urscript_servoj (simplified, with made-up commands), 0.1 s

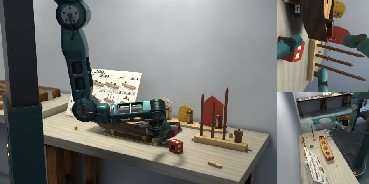R joints 27 0 97 37 -99 -49, 471 16 860, 70 63 -33, 50 -11 86, 74, tips 0 -46 152, 39 23 152, -39 23 152. Torso joints 706. Base. Camera -245 -1280 1377, 40 89 -24, 91 -41 0
servoj([0.4789, -0.0022, 1.6966, 0.6428, -1.7357, -0.8576])
rq_move(127)
set_thumb([0.000, -0.046, 0.152])
set_index([0.039, 0.023, 0.152])
set_middle([-0.039, 0.023, 0.152])
set_torso([0.706])
set_base([0.000, 0.000, 0.0000])

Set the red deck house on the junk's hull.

servoj([0.4787, -0.0133, 1.6619, 0.7119, -1.6892, -0.7183])
set_base([0.000, 0.000, -0.0005])
